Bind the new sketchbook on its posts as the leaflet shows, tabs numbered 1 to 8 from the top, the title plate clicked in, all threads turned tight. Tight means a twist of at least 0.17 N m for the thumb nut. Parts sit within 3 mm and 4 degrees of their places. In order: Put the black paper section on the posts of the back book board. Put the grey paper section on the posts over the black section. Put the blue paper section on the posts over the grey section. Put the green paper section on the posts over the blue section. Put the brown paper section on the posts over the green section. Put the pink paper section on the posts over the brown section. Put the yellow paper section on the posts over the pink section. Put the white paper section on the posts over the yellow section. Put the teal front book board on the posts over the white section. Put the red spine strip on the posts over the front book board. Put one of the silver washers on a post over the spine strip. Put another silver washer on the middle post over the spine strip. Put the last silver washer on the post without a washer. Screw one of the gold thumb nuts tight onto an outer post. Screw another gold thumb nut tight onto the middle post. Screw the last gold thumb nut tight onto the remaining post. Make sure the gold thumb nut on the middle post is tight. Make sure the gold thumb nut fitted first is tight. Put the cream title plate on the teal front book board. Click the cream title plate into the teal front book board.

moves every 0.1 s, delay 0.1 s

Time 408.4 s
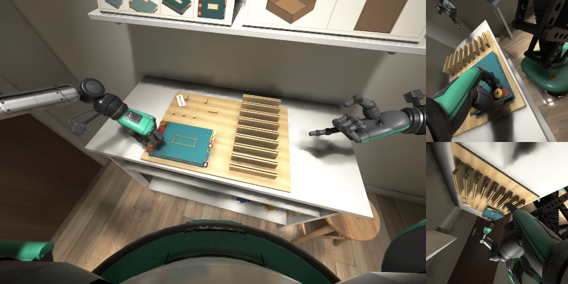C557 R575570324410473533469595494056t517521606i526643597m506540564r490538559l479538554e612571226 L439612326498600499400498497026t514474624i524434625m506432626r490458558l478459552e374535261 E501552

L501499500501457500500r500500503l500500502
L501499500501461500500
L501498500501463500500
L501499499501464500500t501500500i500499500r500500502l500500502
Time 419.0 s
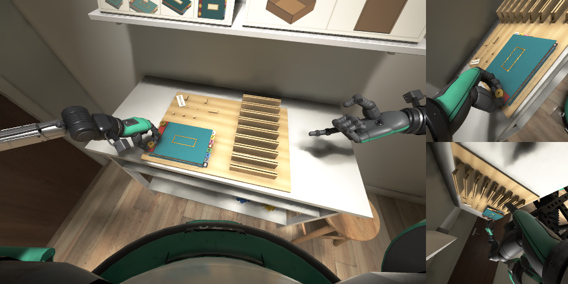C557 R575570324410473533469595494056t517521606i526643597m506540564r490538559l479538554e612571226 L440612326499600500435499424017t515469624i524437625m506437625r490459557l479459552e371534250 E501552

L500501499499538500500e504498517
L501501498499539500500
L501501498499542500500
L500501498499548499500
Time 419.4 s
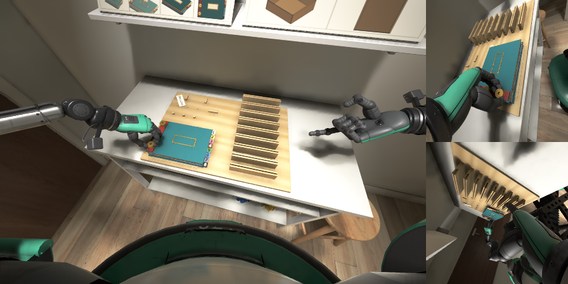C557 R575570324410473533469595494056t517521606i526643597m506540564r490538559l479538554e612571226 L440612326499600500405499468017t515469624i524437625m506437625r490458556l478459551e373534258 E501552

L500501498499552499500
L500501498500553500500e521505539
L499501498500553500500
L499501498499553500500
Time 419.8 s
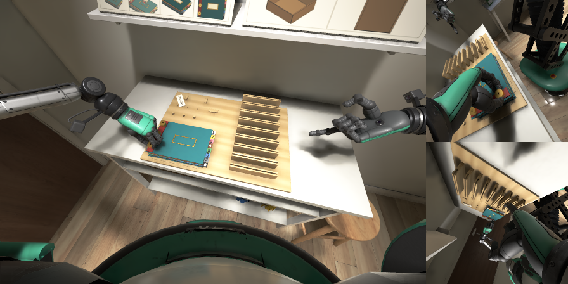C557 R575570324410473533469595493056t517521606i526643597m506540564r490538559l479538554e612571225 L440612326500600501409500540017t514470624i524438625m506437625r490458556l478459551e381536274 E501552

L499501499499553501500e528502535
L498501499500553501500
L498501499500549501500
L498501499499540501500e521498520
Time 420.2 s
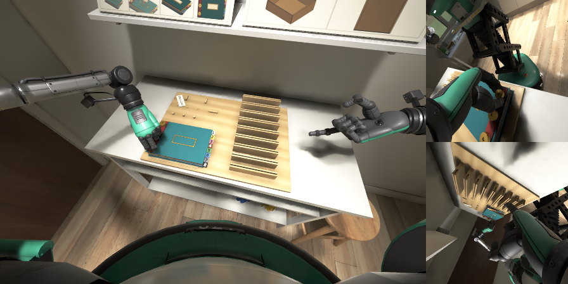C557 R575570324410473533469595493056t517521606i526643597m506540564r490538559l479538554e612571225 L440612326501600501462500592017t514470624i523439625m506438625r490458556l478459551e392537286 E501552

L498501499500529501500
L498501499500515501500
L498500499500505501500
hold
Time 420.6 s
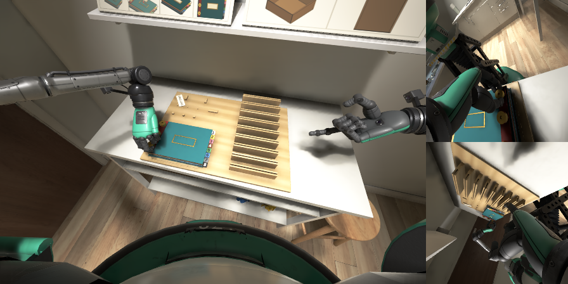C557 R575570324410473533469595493056t517521606i526643597m506540564r490538559l479538554e612571226 L440612326501600500496500600017t514470624i523439625m506438625r490458556l478459551e396536290 E501552

L498501499
L498501499500499501500t502492498i500503499m500503498r500499500
L498501499500497501500t500499500i500501500m500501500r500499500
L498501499501492501500t500501500i500499500m500499500r500501500
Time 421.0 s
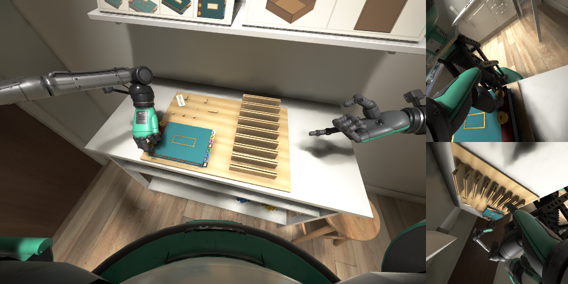C557 R575570324410473533469595494056t517521606i526643597m506540564r490538559l479538554e612571226 L440612326500600499495501600018t514472624i524439625m506438625r490457556l478459551e396536290 E501552

L498500499501483501500t500501500i500498500m500498500r500501500
L499499499501472500500t500501500i500497500m500497500
L500499500500460500500t500502500i500497500m500497500
L500499500500452500500t500503500i500497500m500497500e475498474
